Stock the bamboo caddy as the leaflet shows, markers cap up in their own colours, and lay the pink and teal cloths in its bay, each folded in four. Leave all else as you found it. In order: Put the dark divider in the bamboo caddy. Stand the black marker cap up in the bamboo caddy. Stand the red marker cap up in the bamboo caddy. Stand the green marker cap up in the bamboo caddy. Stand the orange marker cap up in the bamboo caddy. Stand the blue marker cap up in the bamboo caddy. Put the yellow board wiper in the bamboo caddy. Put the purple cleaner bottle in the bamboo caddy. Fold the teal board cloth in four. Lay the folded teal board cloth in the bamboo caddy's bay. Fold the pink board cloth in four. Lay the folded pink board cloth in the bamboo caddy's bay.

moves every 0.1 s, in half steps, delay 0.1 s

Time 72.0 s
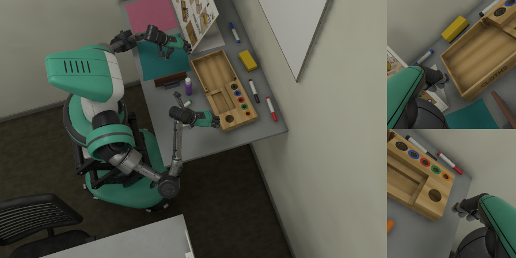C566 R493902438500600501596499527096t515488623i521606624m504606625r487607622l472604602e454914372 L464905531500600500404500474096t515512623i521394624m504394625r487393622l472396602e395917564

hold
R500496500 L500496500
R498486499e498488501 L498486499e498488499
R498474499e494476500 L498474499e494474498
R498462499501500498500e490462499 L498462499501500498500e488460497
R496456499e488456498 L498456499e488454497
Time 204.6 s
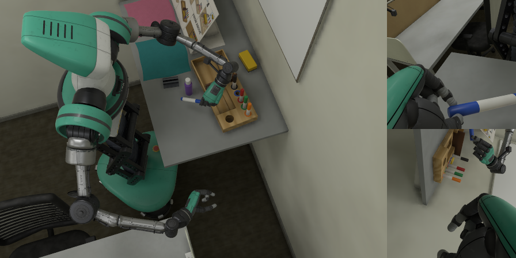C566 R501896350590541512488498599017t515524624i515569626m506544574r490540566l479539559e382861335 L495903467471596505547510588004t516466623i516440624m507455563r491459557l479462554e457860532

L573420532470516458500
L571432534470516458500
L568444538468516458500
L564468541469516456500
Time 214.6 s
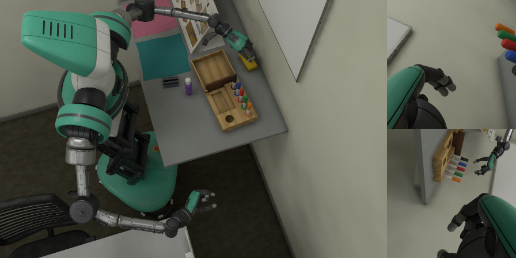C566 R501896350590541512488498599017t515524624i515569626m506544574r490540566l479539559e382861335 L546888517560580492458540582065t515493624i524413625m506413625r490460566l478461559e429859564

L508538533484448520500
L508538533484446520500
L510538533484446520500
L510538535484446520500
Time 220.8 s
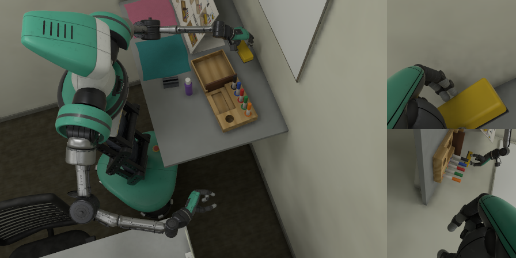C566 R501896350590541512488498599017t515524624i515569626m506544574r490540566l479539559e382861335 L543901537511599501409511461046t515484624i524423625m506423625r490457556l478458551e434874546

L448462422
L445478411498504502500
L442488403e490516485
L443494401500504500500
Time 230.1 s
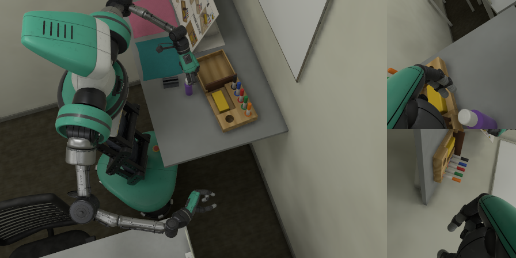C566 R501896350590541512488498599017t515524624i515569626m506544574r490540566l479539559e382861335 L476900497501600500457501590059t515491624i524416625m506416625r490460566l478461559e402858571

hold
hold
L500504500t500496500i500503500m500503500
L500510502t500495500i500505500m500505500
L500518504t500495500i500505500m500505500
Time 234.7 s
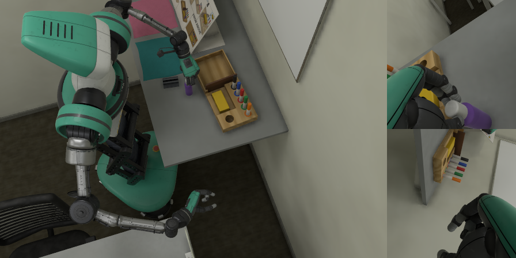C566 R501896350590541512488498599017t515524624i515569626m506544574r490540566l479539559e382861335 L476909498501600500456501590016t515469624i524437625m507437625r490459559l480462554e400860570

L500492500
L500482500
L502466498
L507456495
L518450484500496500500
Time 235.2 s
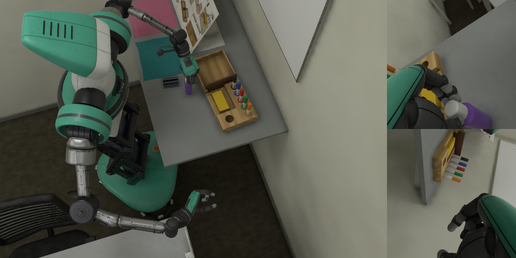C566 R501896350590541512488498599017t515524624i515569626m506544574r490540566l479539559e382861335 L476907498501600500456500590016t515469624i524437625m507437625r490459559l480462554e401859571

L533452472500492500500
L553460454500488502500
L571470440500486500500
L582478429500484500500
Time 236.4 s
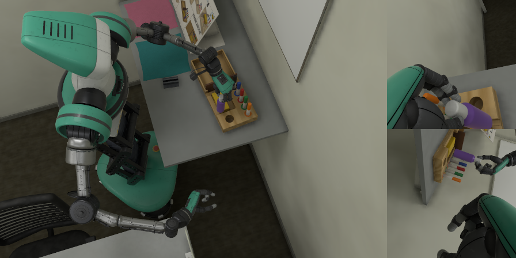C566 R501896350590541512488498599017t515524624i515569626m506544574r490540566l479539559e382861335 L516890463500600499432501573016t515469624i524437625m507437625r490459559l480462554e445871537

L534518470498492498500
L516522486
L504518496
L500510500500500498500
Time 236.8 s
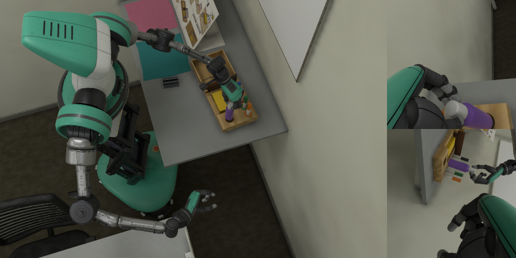C566 R501896350590541512488498599017t515524624i515569626m506544574r490540566l479539559e382861335 L524893456500600498427501569016t515469624i524437625m507437625r490459559l480462554e449871529

hold
hold
hold
L498502500
L498506500498500498500
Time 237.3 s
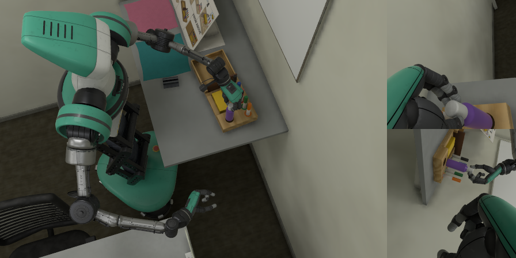C566 R501896350590541512488498599017t515524624i515569626m506544574r490540566l479539559e382861335 L524895455501600498427502569016t515469624i524437625m507437625r490459559l480462554e449872529

L498510500498500496500
L498510500
L498508500
L500506500
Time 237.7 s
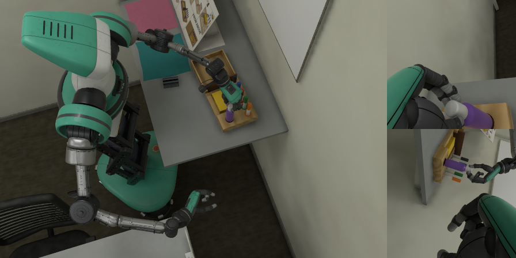C566 R501896350590541512488498599017t515524624i515569626m506544574r490540566l479539559e382861335 L524897455503600498427503569016t515469624i524437625m507437625r490459559l480462554e447873529

L500508500
L500510500
L500512500
L500512500
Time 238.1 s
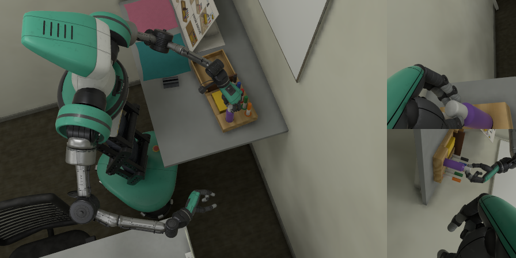C566 R501896350590541512488498599017t515524624i515569626m506544574r490540566l479539559e382861335 L524898455503600498427503569016t515469624i524437625m507437625r490459559l480462554e447873529

L498512500
L498510500
L500510500
L500510502
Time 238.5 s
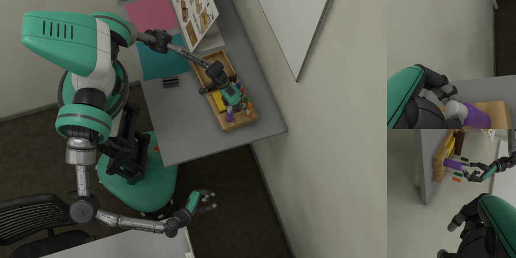C566 R501896350590541512488498599017t515524624i515569626m506544574r490540566l479539559e382861335 L524901455502600498427503569016t515469624i524437625m507437625r490459559l480462554e446874529

L500512500
L500512500
L500512500
L498510500
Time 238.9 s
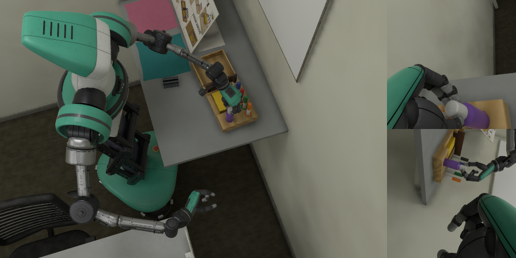C566 R501896350590541512488498599017t515524624i515569626m506544574r490540566l479539559e382861335 L524904455503600498427503569016t515469624i524437625m507437625r490459559l480462554e446875529

L498510500
L498512500
L500512500
L500510500
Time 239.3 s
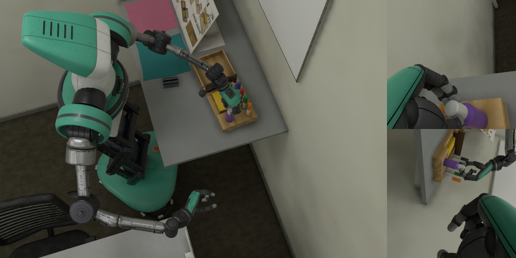C566 R501896350590541512488498599017t515524624i515569626m506544574r490540566l479539559e382861335 L524906455503600498427503569016t515469624i524437625m507437625r490459559l480462554e445875529

L500498500
hold
hold
hold
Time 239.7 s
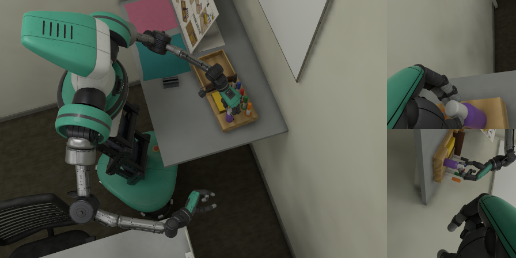C566 R501896350590541512488498599017t515524624i515569626m506544574r490540566l479539559e382861335 L524906455503600498427503569016t515469624i524437625m507437625r490459559l480462554e445875529

hold
hold
Lt502475491i498512496m499512495l500501500
R500490502 L500500500t501488497i499506499m500506498l499500500
R499480506 Lt500501500i499500500m501500500l500499500
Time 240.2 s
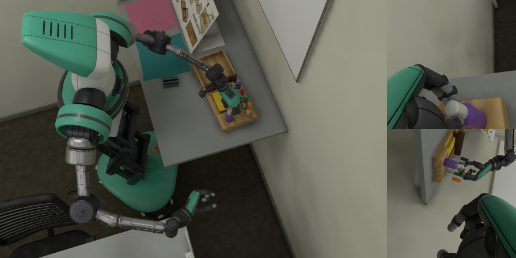C566 R501895350590541512488498599017t515524624i515569626m506544574r490540566l479539559e382861335 L524906455503600498427503569016t515469624i525437625m507437625r490459559l480462554e445875529

R499470508 Li500499500m500499500l501499500
R499468508502502502500 Lt500501500i500498500m500498500l501500500
R499468508 Lt500501500i500498500m500498500
R499474506 Lt500503500i500497500m500497500
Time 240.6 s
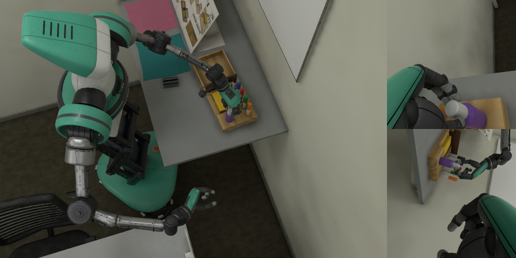C566 R501891351590541512488497599017t515524624i515569626m506544574r490540566l479539559e381859334 L524906455503600498427503569021t515471624i525435626m507435626r490459558l479461554e445875529

R500484504 L500498502t500509500i499491500m500491500r500500502l500500502
L500496500t500509500r500501504l500500503
L500488500m499494500
L500482500r500502503
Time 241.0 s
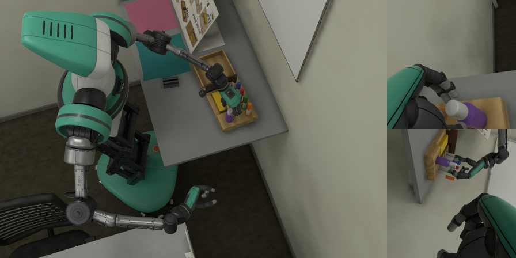C566 R501887352590542511489497599017t515524624i515569626m506544574r490540566l479539559e380857333 L524906455503600498427503569037t515479625i524427626m507427626r490460561l479462556e445875529

L500472500r500500502l500500502
L498466502r500500502
L489462509500500498500
L480464518498498496500r500500502l500499501
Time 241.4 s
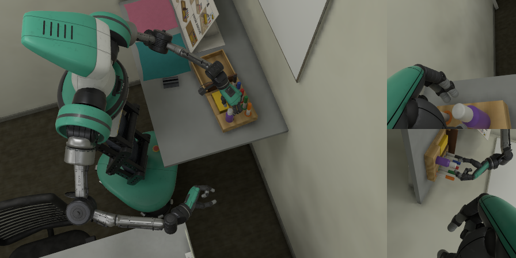C566 R501887352590542511489497599017t515524624i515569626m506544574r490540566l479539559e380857333 L524900455503600498427504569040t515481624i524426626m506426626r491460564l479462558e446874529

L469470527496498496500
L462476532496498496500
L462486532496498496500
L469492525
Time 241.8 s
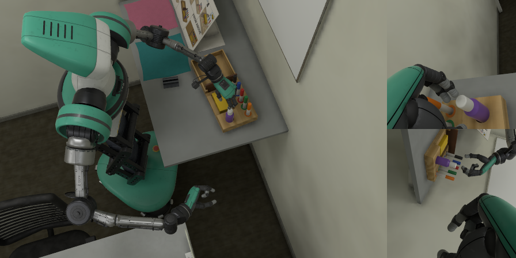C566 R501887352590542512489497599017t515524624i515569626m506544574r490540566l479539559e380857333 L518895461507600496427508567040t515481624i524426626m506426626r491460566l479461559e442874536

L485498512498498500500
L496498504
L500500500500500500500
hold
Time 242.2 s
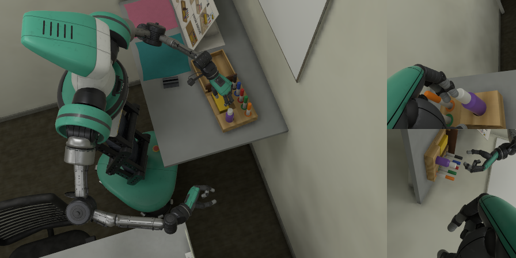C566 R501887352590542511489497599017t515524624i515569626m506544574r490540566l479539559e380857333 L515894463508600495426509567040t515481624i524426626m506426626r491460566l479461559e438875540

R500500500
B500500503
B500502510
B500504522
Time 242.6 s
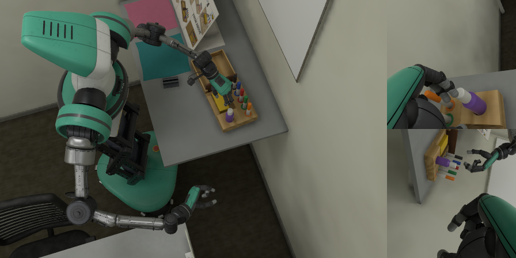C566 R502887353590542512488497599017t515524624i515569626m506544574r490540566l479539559e381857333 L515894464508600495426509566040t515481624i524426626m506426626r491460566l479461559e438875540

B500506534
R501498504 B500507546
B500509557
B500510566
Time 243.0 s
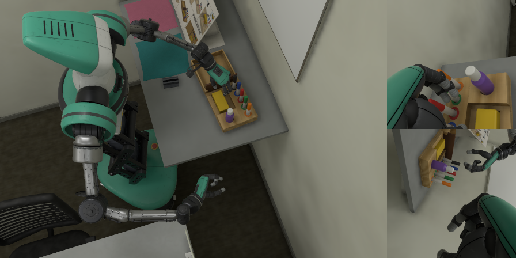C566 R512887367588542521478497598017t515524624i515569626m506544574r490540566l479539559e391857335 L513894479508600496419509558040t515481624i524426626m506426626r491460566l479461559e431875546

B499511573
B499512579
B499513583
B500513585
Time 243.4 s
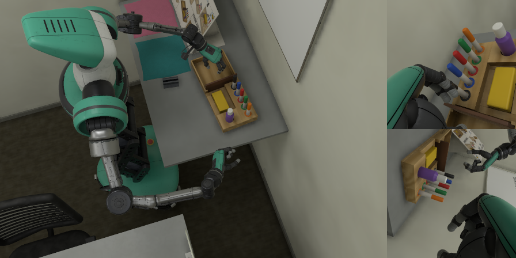C566 R527887399582542539458497591017t515524624i515569626m506544574r490540566l479539559e415857342 L505894509509600498409509541040t515481624i524426626m506426626r491460566l479461559e412875557

B500513585
B500513584
B499513580
B499512574
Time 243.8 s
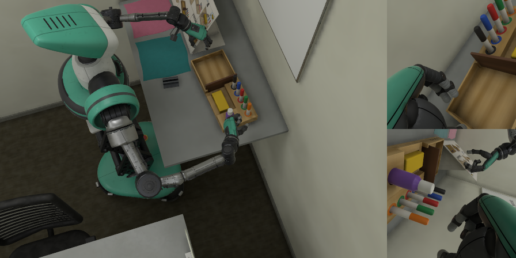C566 R536887433572542555441497580017t515524624i515569626m506544574r490540566l479539559e440857356 L492894536509600499403509521040t515481624i524426626m506426626r491460566l479461559e387875564

B500510566
B500509557
B500508547
B500506536
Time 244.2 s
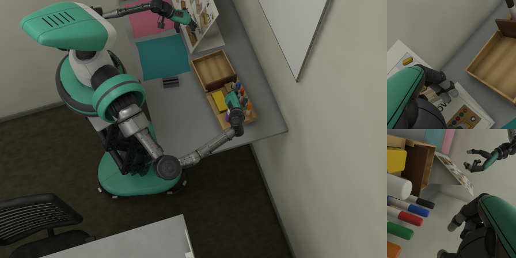C566 R537887468560542569425497567017t515524624i515569626m506544574r490540566l479539559e458857372 L473894560509600501400509501040t515481624i524426626m506426626r491460566l479461559e366875566

B500503523
B500501511
hold
hold
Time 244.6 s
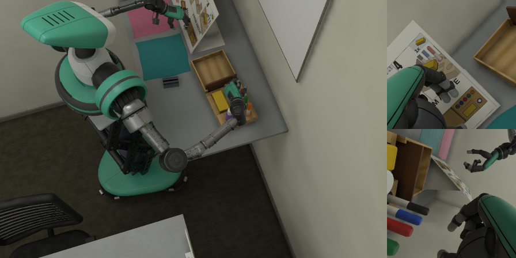C566 R536887478556542572422497562017t515524624i515569626m506544574r490540566l479539559e464857379 L466894566509600502401509495040t515481624i524426626m506426626r491460566l479461559e358875566

hold
hold
hold
Li500499500
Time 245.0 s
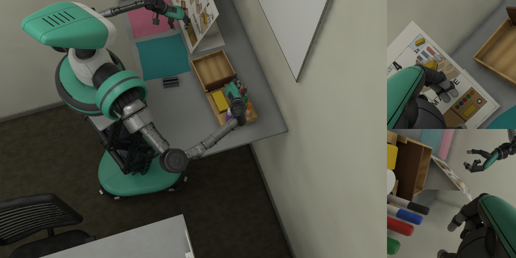C566 R536887477555542572422497562017t515524624i515569626m506544574r490540566l479539559e464857379 L467894566509600502401509495040t515481624i524426626m506426626r491460566l479461559e358875566

Lt500506501i500492501m500496500r499500504l500500501
Lt500517501i499481501m499486501r499499523l501503511
Lt500526500i498473499m498476501r496476549l500493536
Lt500525498i497480499m498475500r497449551l494462547
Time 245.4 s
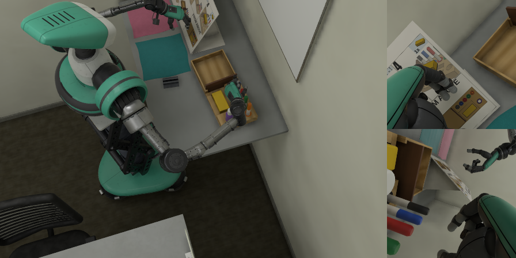C566 R536887477556542572422497562017t515524624i515569626m506544574r490540566l479539559e464857379 L467894565509600502401509495062t515491626i523412627m506417627r490462580l479464566e358875566

Li498487497m499481498r498437531l492439532
Lr500455507l494448510
Lr501481498l499471495
Lr500492498l500487495
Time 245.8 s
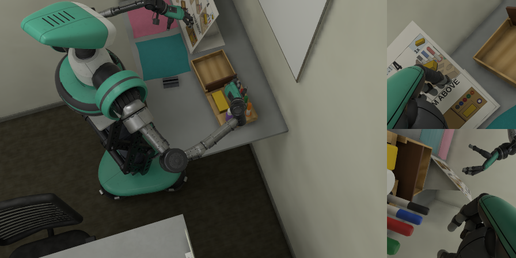C566 R536887477556542572422497562017t515524624i515569626m506544574r490540566l479539559e464857379 L467894566509600502401509495096t515511623i521397625m504394625r487398622l472405607e358875566

Ll500493496
hold
hold
hold
Ri500501500
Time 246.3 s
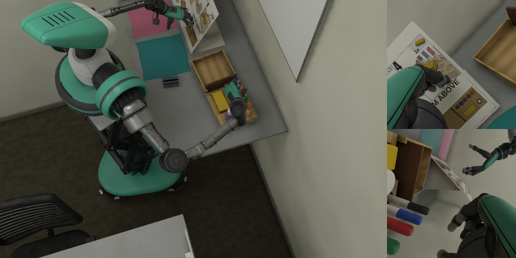C566 R536887477556542572422497562017t515524624i515569626m506544574r490540566l479539559e464857379 L467894566509600502401509495096t515512623i521397625m504393625r487393621l473399604e358875566

Rt500494501i500508501m500501505r500499503l500499501
Rt500482502i502518502m499510530r500498518l501497510
Rt500470500i503529500m498537547r498519546l500504533
Rt500470498i504524498m498559542r495549552l496534547
Ri502517497m499553521r498562535l492563532
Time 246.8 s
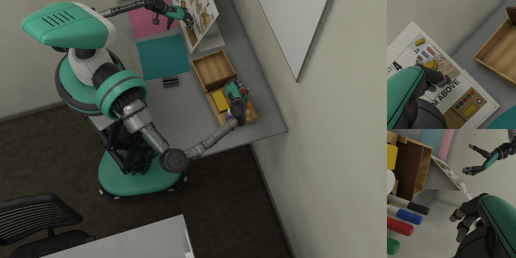C566 R536887477556542572422497562062t515502626i518594627m505564615r489545601l479537583e464857379 L467894566509600502401509495096t515512623i521397625m504393625r487393621l473399604e358875566

Ri503508498m500526503r500549510l493558510
Rm500510499l497533495
Rr500510498l499512495
hold
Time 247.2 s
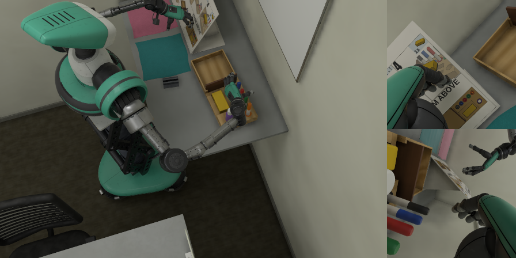C566 R536887477556542572422497562096t515488623i521606624m504604625r488604622l472601604e464857379 L467894566509600502401509495096t515512623i521397625m504393625r487393621l473399604e358875566

hold
hold
R494498502493498501500t500507501i500493501m500496500r500496500l500498501 L491506505t500492501i500502500m500504500r500504500l499504502
R485496504487498503500t500513501i500487501m500490500r500491500l501493504 L481516508498498501500t500487501i500508500m500509500r500510500l499509504
R471496508475496507500t500515501i500485501m500487500r500488500l501492504 L464532516500494503500t500485501i500510500m500513500r500513500l500512504
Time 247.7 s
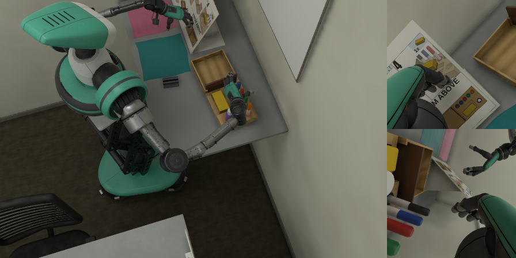C566 R535887477555543572422498562096t515489623i521604625m504606625r487606622l472603603e464856378 L466895566509600502401509495096t515510623i521398625m504394625r487394621l473400605e358875566

R457500514465496510500t500513500i500488500m500487500r500488500l500493503 L449544523498492504500t500487500m500513500r500513500l500512502
R448502521457500516500t500513500i500488500m500488500r500488500l500492503 L434558530499490506500t500487500i500508499m500512500r500513500l500510500
R439508526453508525500t500513500i500488500m500488500r500488500l500493503 L425566534498490507500t500488500i500511500m500512500r500513500
R436514528454518529500t500508500i500495500m500488500r500488500l500489502 L422570537498488507500t500493500i500512500m500512500r500512500l499502499
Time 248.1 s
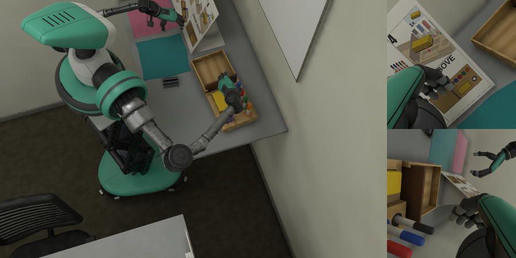C566 R528888480550562561420506560066t515507624i521586625m504589625r487591622l472594607e469845377 L457903570506600501401507490068t515492624i521409625m504410625r487410621l473418610e348875565

R435520531457526529500t500505500i500495500m500495500r500495500l500492501 L422570537498488507500t500496500i500505500m500505500r500505500
R436522536461534531500m500496500r500495500l500496500 L430570530498490507500t500498500i500505500m500505500r500504500
R439520539464540529500t500504500i500496500m500500499l500496500 L442568526498492504500t500497500i500502500m500501500
R440520540467544526500t500499500i500499500m500498500r500498500l500499500 L458562518500494503500t501486498i500508499m500504499
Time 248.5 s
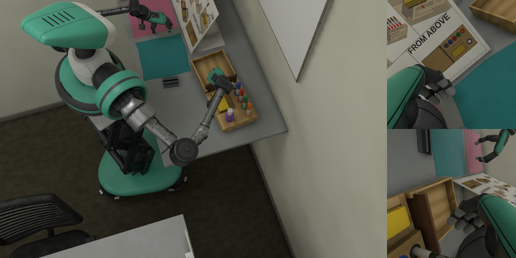C566 R513894486541587526431510572047t515516624i521578625m504579625r487580622l472583609e475844382 L440919578501600500402501482049t515485624i521420625m504421625r487421621l472420609e333873564

R440518540469548522500t500505499i500496499m500498500r500499500l500497500 L472552512500496503500t500498500i500502500m500501500
R438518541474552518500t500499500i500501500 L487538506t499503500
R438518541477556516500i500501500m500499500 L494524502t499507501
R438518541480558513500 L500512500
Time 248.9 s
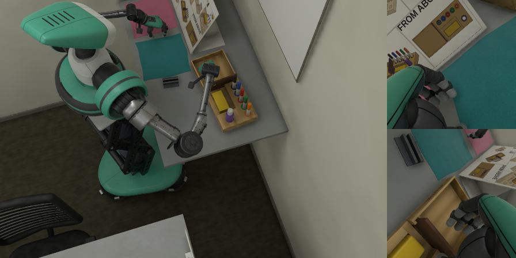C566 R501898493531595495456519588043t515518624i521576625m504577625r487578622l472580610e478853393 L435928580500600500402500479043t515481624i521424625m504422625r487422621l472420609e328872562

R440518543483558511500 L500504500
R438518544488558507500
R437520546491560505500
R434522545496562501500
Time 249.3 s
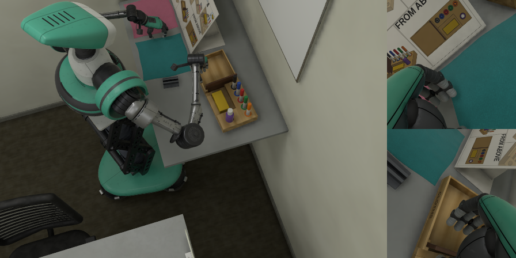C566 R488902501518595475492527596045t515517624i521577625m504577625r487578622l472580609e479862406 L435929580500600500402500479046t515484624i521423625m504422625r487422621l472420609e329873562

R434522545499562498500
R432524546503560498500
R432526546508560497500
R429530546513558494500
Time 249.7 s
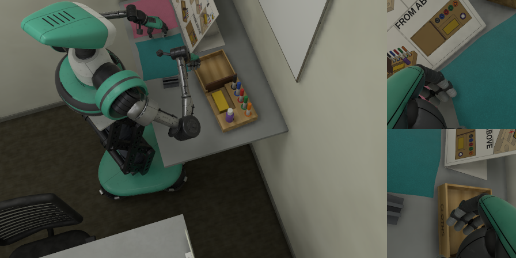C566 R474907510506595469533527591045t515517624i521577625m504577625r487578622l472580609e475872418 L435929580500600500402500479046t515484624i521423625m504422625r487422621l472420609e329873562

R428530545518558493500
R422536544523556494500
R421542542526552494500
R425550537528546493500
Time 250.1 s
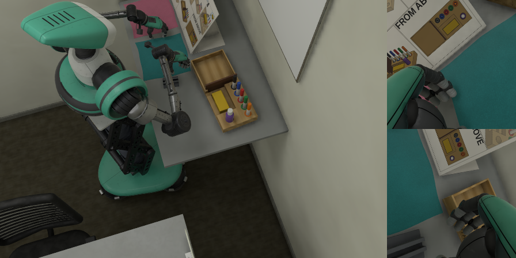C566 R460914519499598481567515573045t515517624i521577625m504577625r487578622l472580609e465881428 L435929580500600500402500479046t515484624i521423625m504422625r487422621l472420609e329873562

R435556531526540494500
R451554521522530495500e455524505
R466550515516518498500
R483538508507510499500
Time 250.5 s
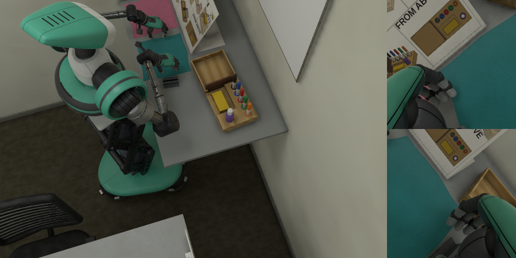C566 R448924526500600498583501555045t515517624i521577625m504577625r487578622l472580609e453889431 L435929580500600500402500479046t515484624i521423625m504422625r487422621l472420609e329873562

R494526502
R500512500
hold
hold
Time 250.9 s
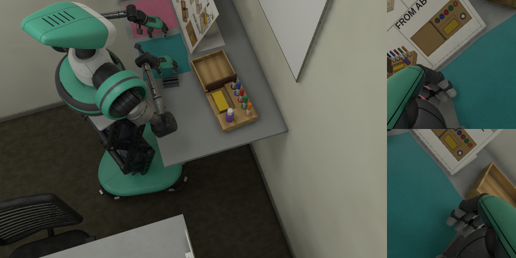C566 R446929527499600500585501553045t515517624i521577625m504577625r487578622l472580609e450890431 L435929580500600500402500479046t515484624i521423625m504422625r487422621l472420609e329873562

hold
R500504500 L500502500
R500508503 L499508498
R498514504 L498514497
R497518505 L498520497501500502500
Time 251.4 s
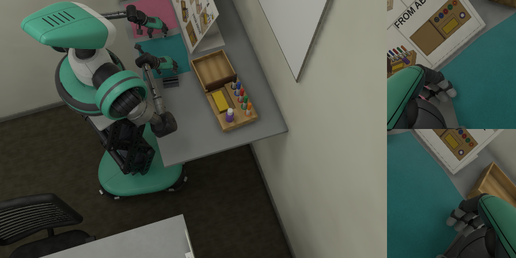C566 R446930527499600500585501553045t515517624i521577625m504577625r487578622l472580609e450890431 L435930580500600500402500479046t515484624i521423625m504422625r487422621l472420609e329873562

R495524504 L499524498
R497526502 L500526497
R498526501 L500524497
R500520500 L499520498
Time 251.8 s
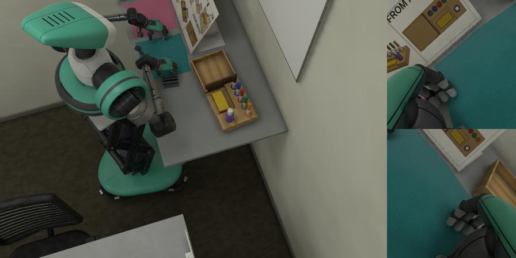C566 R446935528499600499585501553045t515517624i521577625m504577625r487578622l472580609e449890432 L435935579499600500402499479046t515484624i521423625m504422625r487422621l472420609e329874560

R500516500 L498514501
R500514497500498500500 L497514500
R502510499 L498512501i500498500m499500501
R502508499m500501501 L498510501
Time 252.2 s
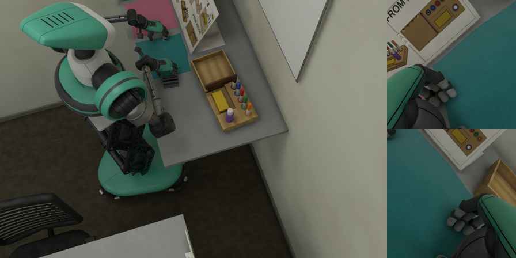C566 R446936528500600501585500553045t515517624i521577625m504577625r487578622l472580609e448890432 L435936579500600501402501479045t515483624i521424625m504423625r487422621l472420609e330875560

L498508501
hold
Lt501500500i501498501
hold
Ri500501501 Lm500499501
Rt500502501i500498501m500498501r500497500l500498500 Lt500497500i500502500m500502500r500503500l500504500
R500506500497502500500t500505500i500495500m500496500r500495500l500496500 Lt500495500i500506500m500505500r500505500l500506500
